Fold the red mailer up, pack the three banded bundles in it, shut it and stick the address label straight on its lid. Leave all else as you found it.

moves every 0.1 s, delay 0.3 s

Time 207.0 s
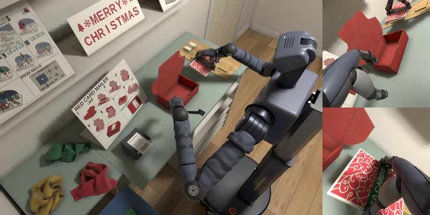C552 R569765541486598512423482561096t514476617i521616618m504615620r488615617l472607601e663764527 L524756444498597526507526404072t515496625i524409625m507409625r490460566l479461560e536745335

R467495458506499507500
R468496458505500507500e466509479
R468496458505500508500e467507478
R467496458506500508500t497510503r500493503e469505476
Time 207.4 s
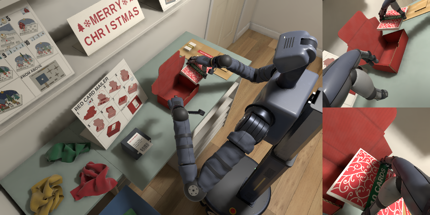C552 R554762523474594520426467559096t515476617i521616618m504615620r488615617l472607601e649770518 L524756443498597526507526404072t515496625i524409625m507409625r490460566l479461560e536745335

R467495458506500508500e469502474
R470496460505499507500e472500475
R482498475503499504500
R494499492r501491503
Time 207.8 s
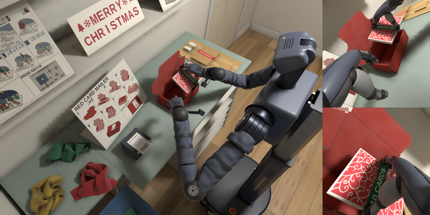C552 R539761505464589528430454555096t515476617i521616618m504615620r488615617l472607601e634773508 L524756443498597526507526404072t515496625i524409625m507409625r490460566l479461560e536746335

hold
hold
R501499500
hold
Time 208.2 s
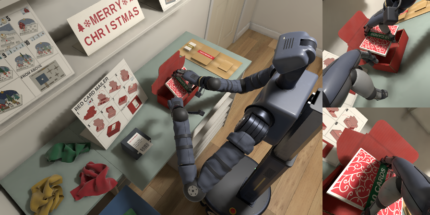C552 R531759494459585533433447553096t515477617i521616618m504615620r488615618l472607601e626773501 L524756443498596526507526404072t515496625i524409625m507409625r490460566l479461560e536746335

R497506502
R491519507
R490529508499501499500
R493533505498501498500t496508502i500490504
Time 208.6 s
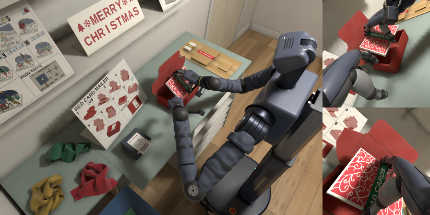C552 R531759494458585532433447553096t515477617i521616618m504615620r488614618l472607601e627773502 L524756443498596526507526404072t515496625i524409625m507409625r490460566l479461560e536746335

R497532502498500497500e509504500
R499528501498499496500e507502501
R499525501497500496500e505502499
R499524501496500496500m500491502r500490503e503502498
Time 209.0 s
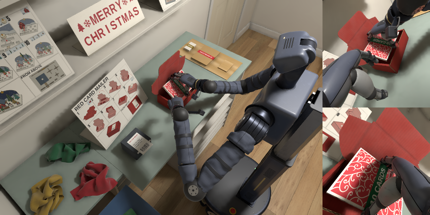C552 R527770496460586531433449554096t515477617i521616618m504615620r488614618l472607601e629775501 L524756444498597526507526404072t515496625i524409625m507409625r490460566l479461560e536746335

R499517500497500497500
R500508500
hold
hold
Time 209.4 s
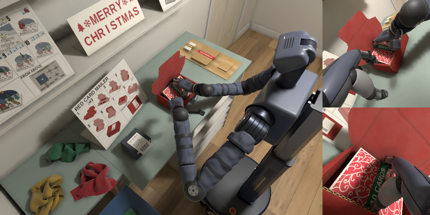C552 R527782497465590527430456555096t515477617i521616618m504615620r488614618l472607601e632776501 L524756443498597526507526404072t515496625i524409625m507409625r490460566l479461560e536746335

R499500502t498504502i500495502m500495501r501495502
R498500503t499500500i500499500m500500501r500500501
R497500504t499499499i500501499m500502499r500502499l500502499
R497498503t500498498i500503498m500503498r500503498l500503498
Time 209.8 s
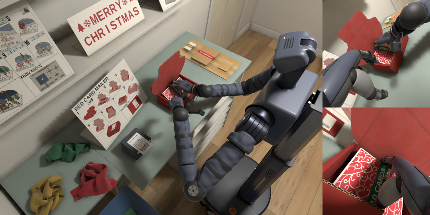C552 R527784497466590527429457556096t515477617i521617618m504615620r487614618l472607601e632776500 L524756443498596526507526404072t515496625i524409625m507409625r490460566l479461560e536746335

R498490502t500496497i500504497m500503496r500503497l500504497
R499481500t497493496i500508494m500508494r500508493l500510491
R500477499499500499500t498492494i500509493
R501476500t498493494r500506495
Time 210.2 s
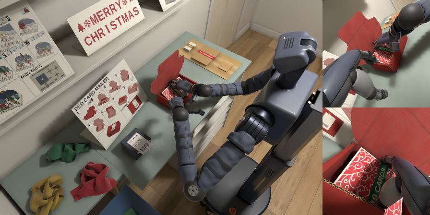C552 R526784498466590527429457556096t516475616i521618617m504617619r487617617l471608600e631776501 L524756443498596526507526404072t515496625i524409625m507409625r490460566l479461560e536746335

R505471499499500499500t499495494i500505496
R510469500499500498500t501497496i500502498l499504496e491493506
R521473507e502495512
R531481517t502501500i500499500m500499500l499505495e516499517
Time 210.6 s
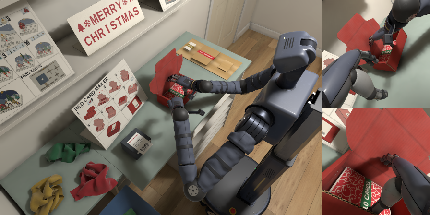C552 R525775498467591526429458556096t514469612i521625611m504625614r487624610l472615594e628774501 L524756443498596526507526404072t515496625i524409625m507409625r490460566l479461560e536746335

R536491530499500499500t501507505i500496503m500497501e529501522
R535498540498500498500t501513509i500493504m500495501e536500526
R534502544t500515509i500492504m500495501e540498526
R534502544499500499500t500496499i500501500m500503499e543495525
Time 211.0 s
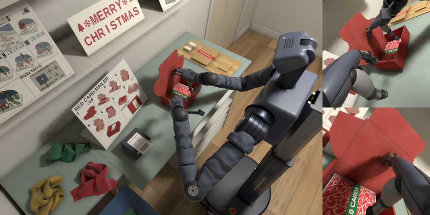C552 R534764501468591525428459556096t515466608i521626610m504625614r487625609l472617592e629773506 L524756443498596526507526404072t515496625i524409625m507409625r490460566l479461560e536746335

R535501543499500498500e544492524
R534501543e544489522
R532501544499501498500e543486520
R529501546498501498500t500499499
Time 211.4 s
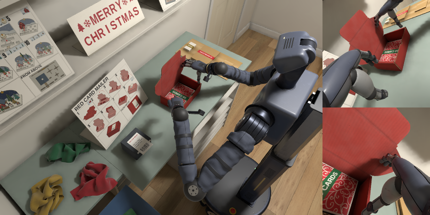C552 R549764519470592523427462557096t515479617i521619613m504620614r487625609l471620589e646772517 L524756444498596526507526404072t515496625i524409625m507409625r490460566l479461560e536746335

R525502547497500497500
R523503547497500496500
R520503548497501496500
R518503549497501496500
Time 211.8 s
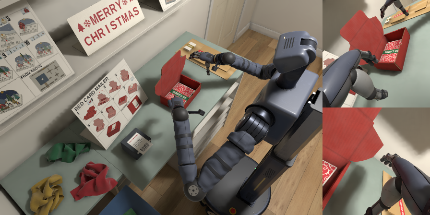C552 R563764538472594522427465558096t515469612i521624612m504625613r487625609l471620589e665766525 L524756443498596526507526404072t515496625i524409625m507409625r490460566l479461560e536745335

R517502550497501496500
R516502550497501496500
R516503549496501495500
R516503549496501495500
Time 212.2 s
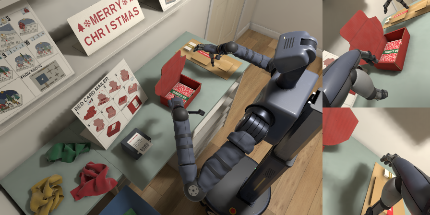C552 R572766559478596517425473560096t515469612i521624612m504625613r487625609l471620589e675758532 L524756443498596526507526404072t515496625i524409625m507409625r490460566l479461560e536746335

R516503550497500496500
R516503546497500496500
R510501528
R503500510
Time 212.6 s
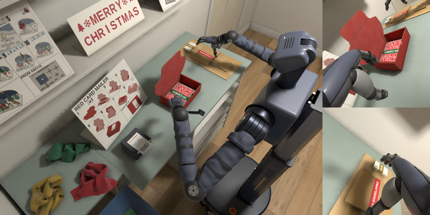C552 R579767580486598511424482562096t515469612i521624612m504625613r487625609l471620589e678750537 L524756443498596526507526404072t515496625i524409625m507409625r490460566l479461560e536746335

hold
hold
R500500499
hold
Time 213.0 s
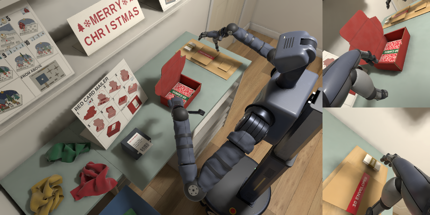C552 R584768593489599508423486563096t515469612i521624612m504625613r487625609l471620589e676746539 L524756444498597526507526404072t515496625i524409625m507409625r490460566l479461560e536746335

R498512499498501497500t500495495i500506495m500505495r500505495l499504495
R493533498493501492500
R491542497492501491500
R494537498495501494500t500498498l499504496
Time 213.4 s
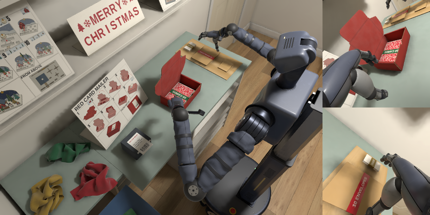C552 R584768593489599509423486563096t515469612i521624612m504625613r487625609l471620589e677747539 L524756443498597526507526404072t515496625i524409625m507409625r490460566l479461560e536746335

R499529499r500501500
R501525499
R501518500
R500509500
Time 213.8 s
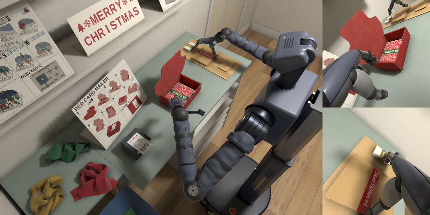C552 R581783592500600500424500565096t515464607i521630607m504630608r487630604l470623587e669750539 L524756444498597526507526404072t515496625i524409625m507409625r490460566l479461560e536746335

hold
hold
hold
R500499500
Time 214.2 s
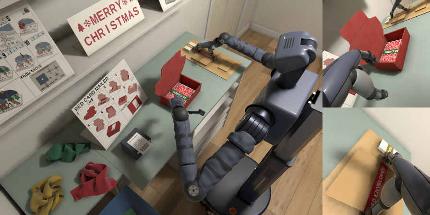C552 R582791592500600500424500565096t515464607i521630607m504630608r487631605l469625583e669752537 L524756443498596526507526404072t515496625i524409625m507409625r490460566l479461560e536746335

hold
R500499500
R500499500
R500499500
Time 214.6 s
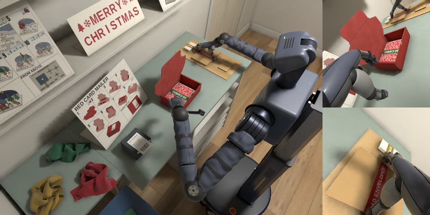C552 R582791592500600500424500565096t515464607i521630607m504630608r487631605l469625583e669752537 L524756443498596526507526404072t515496625i524409625m507409625r490460566l479461560e536746335

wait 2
Rt500507506i500491507m500492507r500491507l502494507
Rt500512510i500488510m500488510r500487510l502491510
Ri500488510m500488510r500487510
Rt500509506i500488508m500487508r500488508l501491508
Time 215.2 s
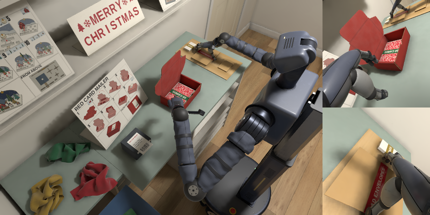C552 R582790592500600500424500565096t515464607i521630607m504630608r487631605l469625583e669752537 L524756443498596526507526404072t515496625i524409625m507409625r490460566l479461560e536746335

Rt500500501i500498501m500498501r500497503
Rt500502500i500497501m500500499r500499500
Rt500510504i500495501m500500498r500499500l500499501
Rt500516507i500492503m500497500r500497501
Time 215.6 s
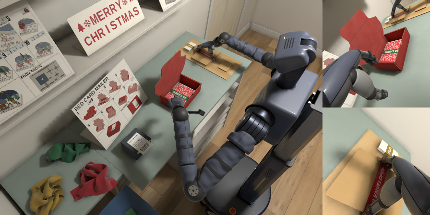C552 R582790592499600500424500565096t515471614i521618617m504618619r487617616l472614595e669752537 L524756443498596526507526404072t515496625i524409625m507409625r490460566l479461560e536746335

Rt499513506m500495501r501498501
Rt498516506i500486506m500490504l500496503
Rr501497501
hold
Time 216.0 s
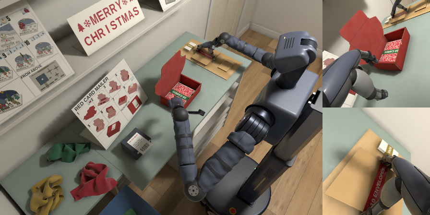C552 R582790592500600500424500565096t516475616i521619616m504619617r487619615l472612597e669752537 L524756443498596526507526404072t515496625i524409625m507409625r490460566l479461560e536746335

hold
R500485499
R500469496
R499464484501498501500t497514505m501489503
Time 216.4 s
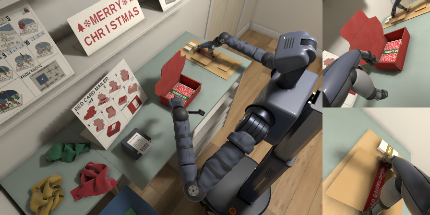C552 R582790592500600500424500565096t516475616i521619616m504618619r488619615l472608600e669752537 L524756443498596526507526404072t515496625i524409625m507409625r490460566l479461560e536746335

R498470469502497502500
R498475457502497503500
R498479451502497503500
R496482448502497503500
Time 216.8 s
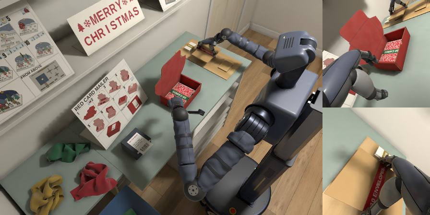C552 R581779587499600501423499563096t516476617i521619616m504619619r488619615l472608600e671750538 L524756444498597526507526404072t515496625i524409625m507409625r490460566l479461560e536746335

R494483448502497503500
R490484450503497504500t497513504i500485506
R486487451503498505500
R480491452504499506500
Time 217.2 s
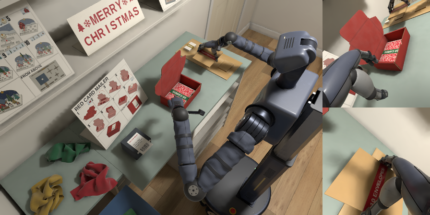C552 R580770566494600504420492560096t516476617i521619616m504619619r488619614l472608600e677751537 L524756443498597526507526404072t515496625i524409625m507409625r490460566l479461560e536746335

R474493454505499507500
R470494456505499507500t496512504m500488503
R469495457505499507500
R469495456505500507500e464517485
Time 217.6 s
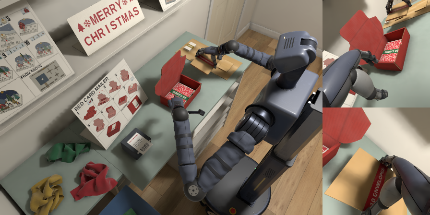C552 R572765545486598511420482557096t516476616i522619616m504619619r488619614l472608600e673756534 L524756443498597526507526404072t515496625i524409625m507409625r490460566l479461560e536746335

R469496456505500508500e464516483
R469496456505499508500e464515480
R469496456505499507500e464514476
R469496457505500508500e464511475
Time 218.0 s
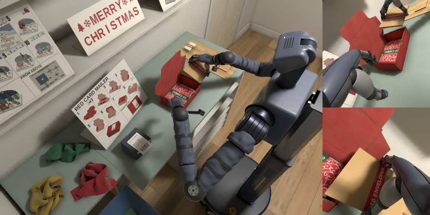C552 R559762526475595518422469555096t515476616i522619616m504619619r488619614l472608600e658764528 L524756443498597526507526404072t515496625i524409625m507409625r490460566l479461560e536746335

R469496457505500508500e465510474
R469496457505500508500t496511504m501487504e466507473
R471496459505500507500e470504474
R482498474504500505500
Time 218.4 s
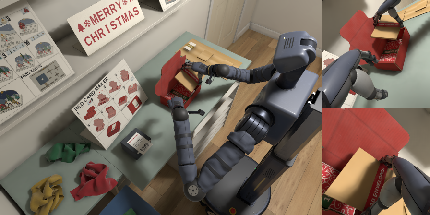C552 R545761508464590525427456552096t515476616i522619616m504619619r488619614l472608600e642770518 L524756443498597526507526404072t515496625i524409625m507409625r490460566l479461560e536746335

hold
Rt498511504i499486506
hold
hold
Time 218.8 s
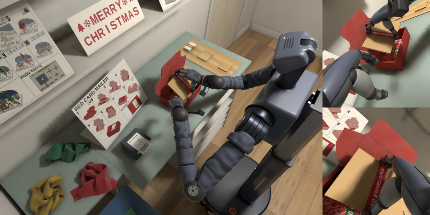C552 R534759494457585531431447549096t514475616i522619617m505619619r488619614l472608600e630772508 L524756443498596526507526404072t515496625i524409625m507409625r490460566l479461560e536745335

hold
R500500499
R500501500t499510503m500487503
hold
